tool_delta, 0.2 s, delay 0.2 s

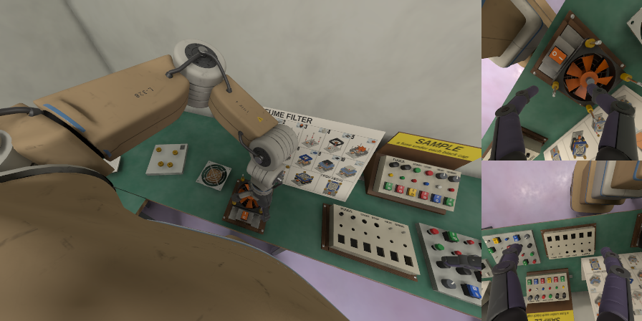R 439 335 -18, 0 100 0, -88 0 47, 126, tips 0 -74 146, 0 74 147. L 57 547 195, 0 100 0, -36 0 93, 80, tips 0 50 147, 0 -47 148. Base. Head 28 55. Camera 647, 0 82 57, 100 0 0

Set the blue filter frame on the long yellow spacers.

R500500500i500500500 L528530478500500500546t500525499i500473499 B500500500
